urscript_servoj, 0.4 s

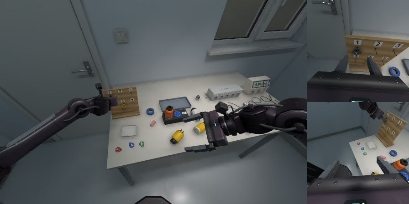R joints 8 66 3 136 -71 20 -122, 362 -124 307, 11 79 -61, 99 -10 5, 110. L joints 39 56 -46 108 -34 -59 -80, 630 275 219, 79 17 -59, 22 -98 0, 54. Torso joints 786. Camera 136 2 700, 71 2 -71, 2 -100 0
servoj([0.1462, 1.1518, 0.0578, 2.3661, -1.2309, 0.3539, -2.1289]) # right
rq_move(0) # right
servoj([0.6734, 0.9691, -0.8025, 1.8807, -0.6004, -1.0237, -1.4019]) # left
rq_move(129) # left
set_torso([0.786])

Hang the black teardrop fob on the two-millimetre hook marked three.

servoj([0.1477, 1.1518, 0.0561, 2.3651, -1.2310, 0.3538, -2.1293]) # right
servoj([0.6908, 0.9553, -0.8370, 1.8271, -0.5440, -1.0006, -1.4457]) # left
rq_move(154) # left
